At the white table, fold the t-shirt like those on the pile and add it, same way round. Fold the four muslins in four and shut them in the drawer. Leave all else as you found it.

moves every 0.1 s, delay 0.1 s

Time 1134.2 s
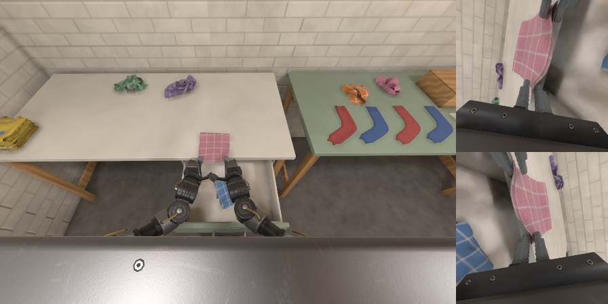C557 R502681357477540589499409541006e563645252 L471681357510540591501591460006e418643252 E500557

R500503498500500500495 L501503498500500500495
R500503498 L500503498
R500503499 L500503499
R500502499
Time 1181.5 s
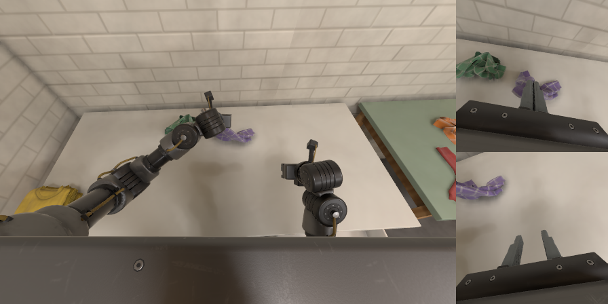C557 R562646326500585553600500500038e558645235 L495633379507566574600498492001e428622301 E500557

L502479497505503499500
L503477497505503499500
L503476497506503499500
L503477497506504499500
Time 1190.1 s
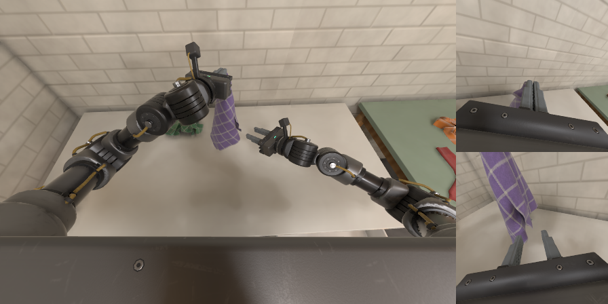C557 R528635361434536567571500570038e628614281 L501577373532524592594497467001e418605315 E500557

hold
R498501501
R496502503500500500496
R493503505
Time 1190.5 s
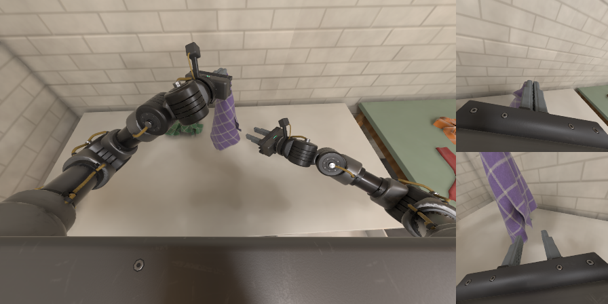C557 R527635362434536567571500570036e627615281 L501577373532524592594497467001e418605315 E500557

R492504506499500500494
R491504507
R491505508500500500496
R490505508
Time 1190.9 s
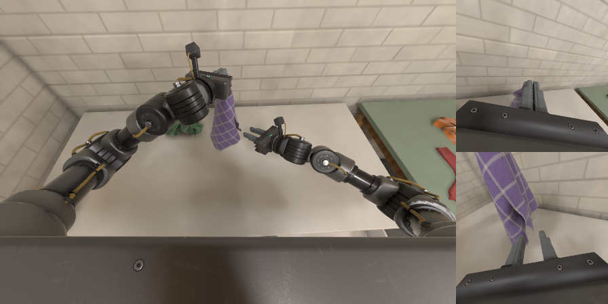C557 R523637364434536566571500570026e623616284 L501577373532524592595497467001e418605315 E500557

R491505508
R491505508
R491505508
R490504509
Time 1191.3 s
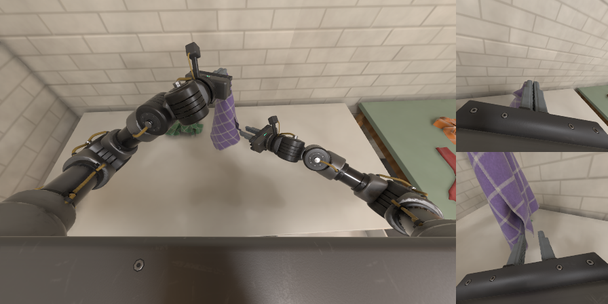C557 R519640368434536566571500570026e618618286 L501577373532524592595497467001e418605315 E500557

R491504509
R492504508
R493504507
R494503506
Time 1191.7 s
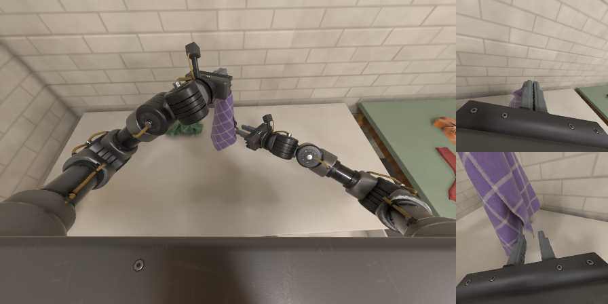C557 R516641371434536566571500570026e614619288 L501577373532524592595497467001e418605315 E500557

R495503505
hold
hold
hold
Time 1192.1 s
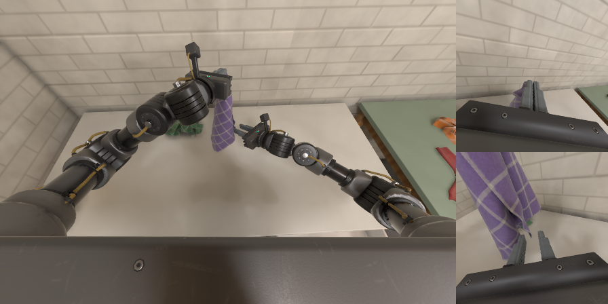C557 R515642373434536566571500570026e612620289 L501577373532524592594497467001e418605315 E500557

hold
hold
hold
hold
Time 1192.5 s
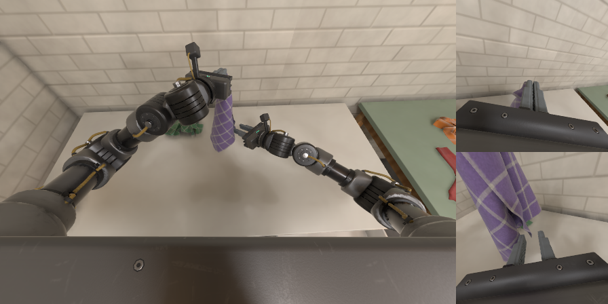C557 R515642373434536566571500570026e612620289 L501577373532524592594497467001e418605315 E500557

hold
hold
hold
hold
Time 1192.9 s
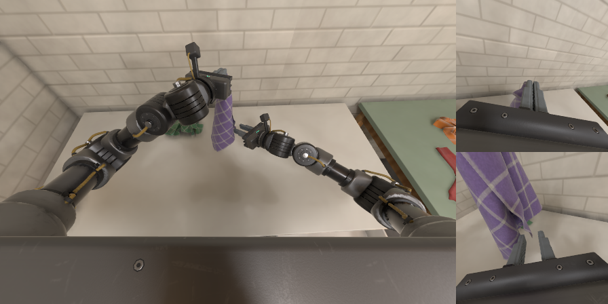C557 R515642373434536566571500570026e612620289 L501577373532524592594497467001e418605315 E500557

hold
hold
hold
hold
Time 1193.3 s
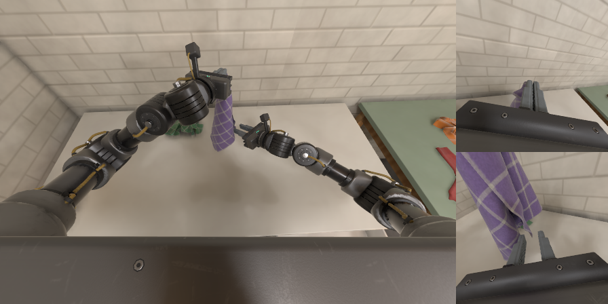C557 R515642373434536566571500570026e612620289 L501577373532524592594497467001e418605315 E500557

hold
hold
hold
hold
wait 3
